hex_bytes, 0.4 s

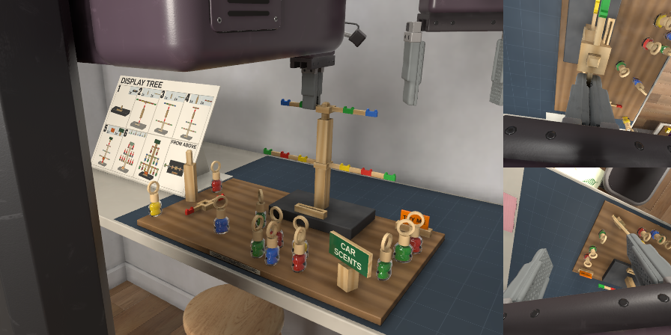R 245 91 532, 0 100 0, -100 0 7, 94. L 121 168 900, -1 100 1, -61 0 -79, 5. Base. Camera 432, 0 32 95, 100 1 0

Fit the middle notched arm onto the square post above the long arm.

8008008008008008000007FB8068A8800800800FFE800800800
